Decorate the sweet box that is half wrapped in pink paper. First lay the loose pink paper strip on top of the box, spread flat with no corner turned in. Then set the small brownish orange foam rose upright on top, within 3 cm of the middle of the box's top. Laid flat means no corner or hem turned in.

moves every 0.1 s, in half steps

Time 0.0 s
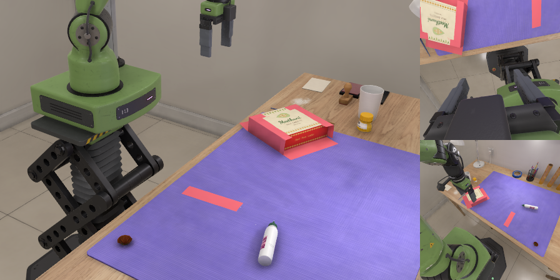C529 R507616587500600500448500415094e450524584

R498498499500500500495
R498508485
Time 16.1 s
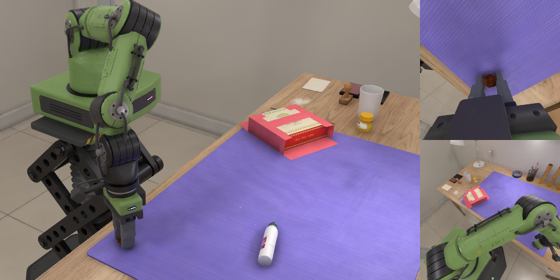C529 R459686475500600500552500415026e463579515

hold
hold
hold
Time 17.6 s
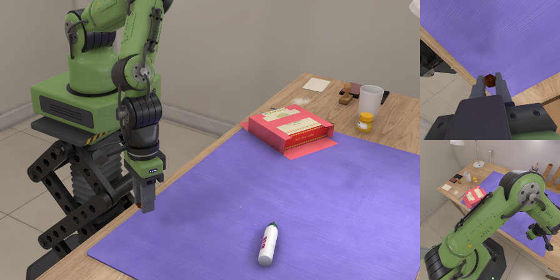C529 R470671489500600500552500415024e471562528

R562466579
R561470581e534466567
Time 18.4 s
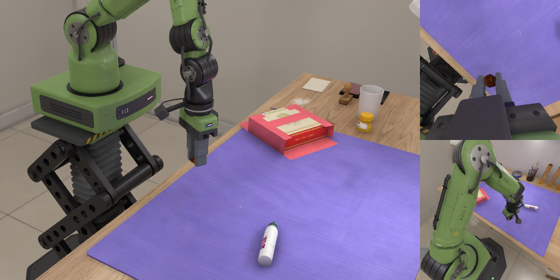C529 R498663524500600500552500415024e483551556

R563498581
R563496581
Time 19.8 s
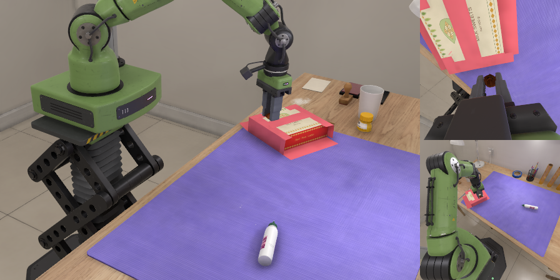C529 R548663587499600500552500415024e497564589

R563506581
R558516576
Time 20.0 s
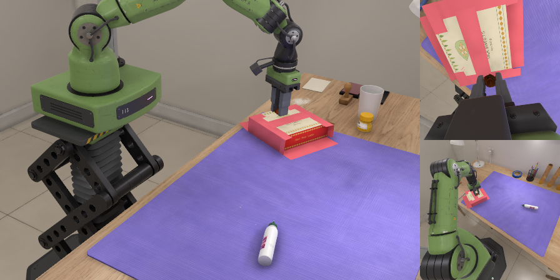C529 R555664596499600500552500415024e500571592

R546530560
R531540539
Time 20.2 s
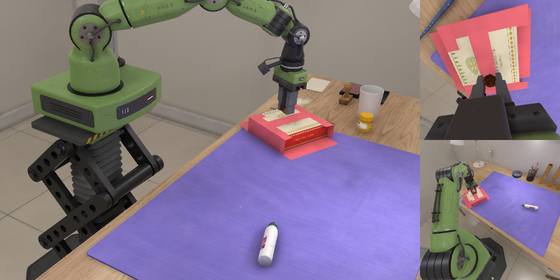C529 R561667603499600500552500415024e502581594

R516538519
R505528505
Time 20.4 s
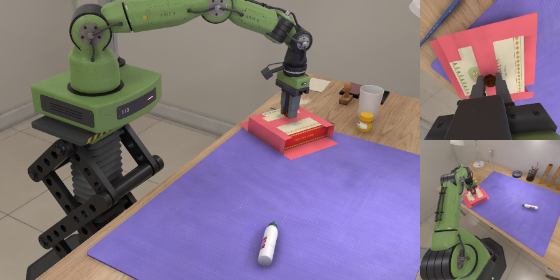C529 R563672605499600500552500415024e504588595

R500512500
R496502499
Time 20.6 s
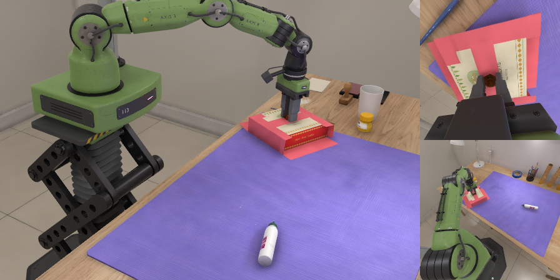C529 R563674605499600500552500415024e504589596

hold
hold
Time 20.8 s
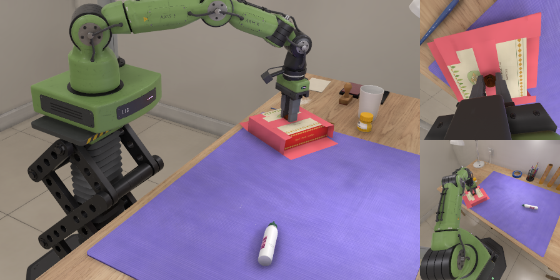C529 R563674606500600500552500415024e504589596

hold
hold
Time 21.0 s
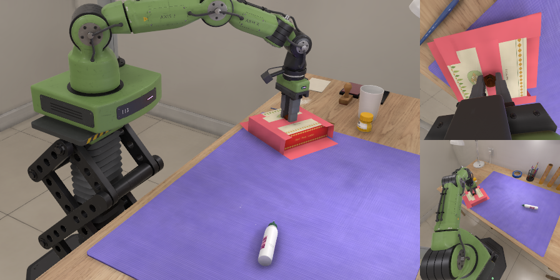C529 R563674606500600500552500415024e504589596

R497498497
hold
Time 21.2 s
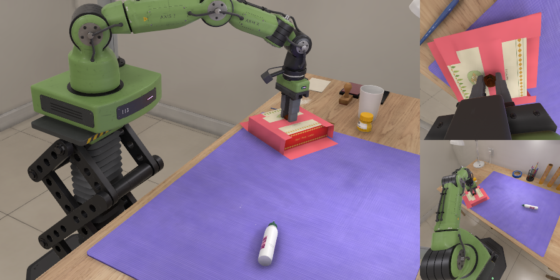C529 R563674605500600500552500415024e504589596

hold
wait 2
R496498499500500500509
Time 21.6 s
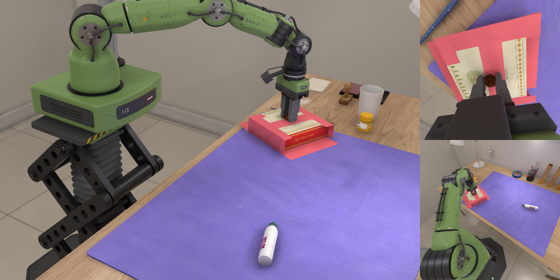C529 R563674605500600500552500415024e504589595

hold
hold
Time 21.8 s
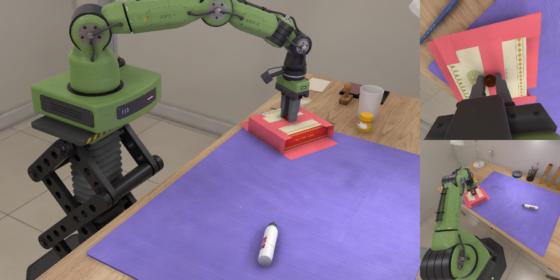C529 R563674605500600500552500415031e504589595

hold
hold
hold
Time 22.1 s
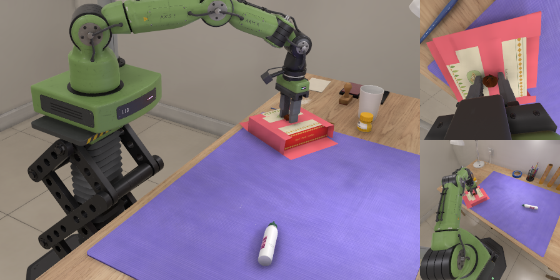C529 R563674605500600500552500415033e504589595

R498488499500500500505
R498472499
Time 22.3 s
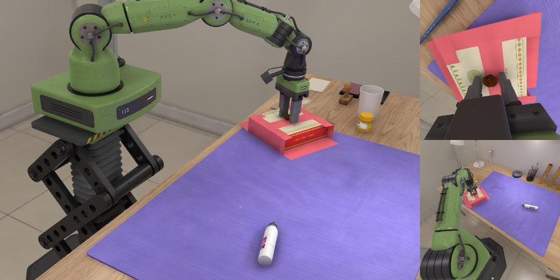C529 R563673605500600500552500415038e504588595

R496454499501500498514
R496438499
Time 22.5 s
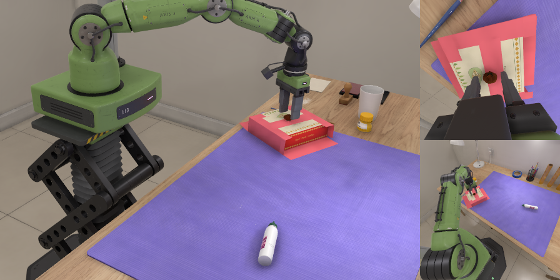C529 R563669605500600500552500415051e503585595

R496426499500500500514
R496422499
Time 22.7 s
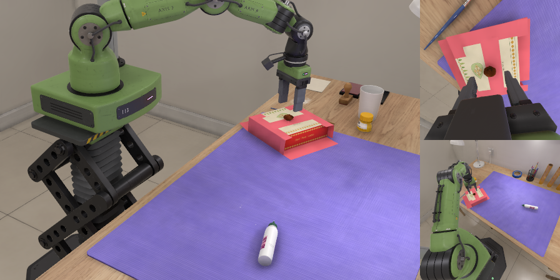C529 R563661605500600500552500415065e502580595

R496428499500500500505
R496442499
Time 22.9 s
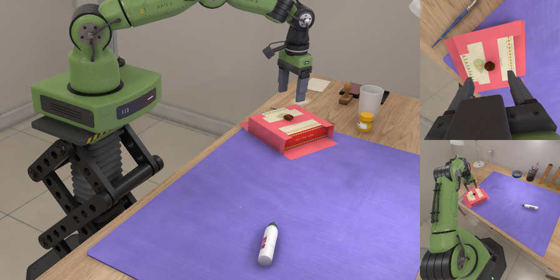C529 R563653605500600500552500415070e501576595

R496462499
R498482499
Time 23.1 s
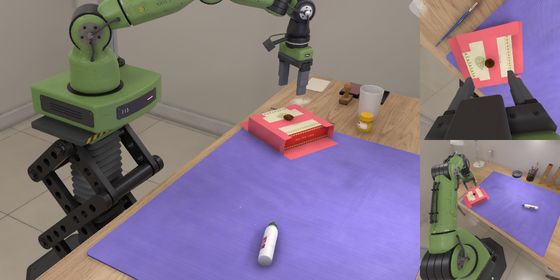C529 R563649605500600500552500415070e500574594

hold
hold
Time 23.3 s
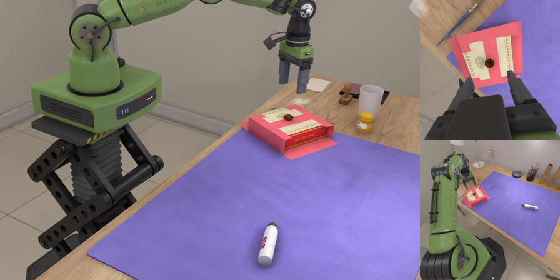C529 R563649605500600500552500415070e500574594

hold
hold
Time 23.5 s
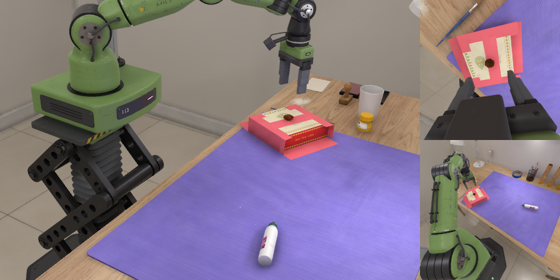C529 R563649605500600500552500415070e500574594

hold
hold
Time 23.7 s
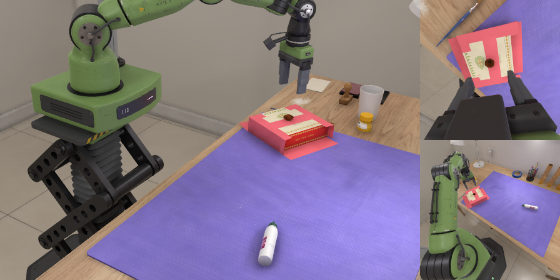C529 R563649605500600500552500415070e500574594

hold
hold
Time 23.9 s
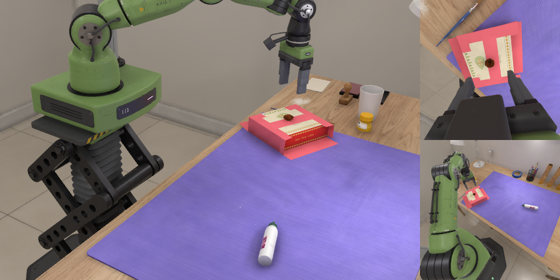C529 R563649605500600500552500415070e500574594

hold
hold
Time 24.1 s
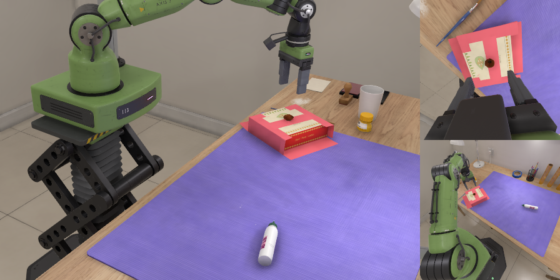C529 R563649605500600500552500415070e500574594

done
